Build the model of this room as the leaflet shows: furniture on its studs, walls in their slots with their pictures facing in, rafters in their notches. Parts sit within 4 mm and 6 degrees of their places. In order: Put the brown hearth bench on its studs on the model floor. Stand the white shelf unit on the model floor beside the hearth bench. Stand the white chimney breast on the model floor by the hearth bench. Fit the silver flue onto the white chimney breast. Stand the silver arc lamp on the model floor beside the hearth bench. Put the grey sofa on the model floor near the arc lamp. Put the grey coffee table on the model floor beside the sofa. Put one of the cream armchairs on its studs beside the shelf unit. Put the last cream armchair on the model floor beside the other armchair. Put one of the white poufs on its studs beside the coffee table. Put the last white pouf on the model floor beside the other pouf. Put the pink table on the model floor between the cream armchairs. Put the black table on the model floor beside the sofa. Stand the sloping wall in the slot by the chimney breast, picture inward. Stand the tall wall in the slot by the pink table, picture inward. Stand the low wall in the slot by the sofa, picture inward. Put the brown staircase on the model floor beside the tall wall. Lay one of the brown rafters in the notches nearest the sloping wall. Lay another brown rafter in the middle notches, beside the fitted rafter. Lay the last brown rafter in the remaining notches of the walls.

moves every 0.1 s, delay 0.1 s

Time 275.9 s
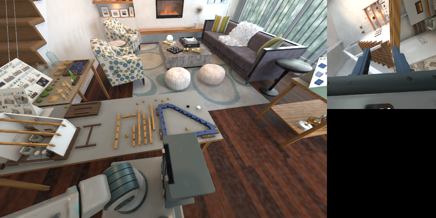C548 R309623283486500599462593495041e388571225 E403549

done
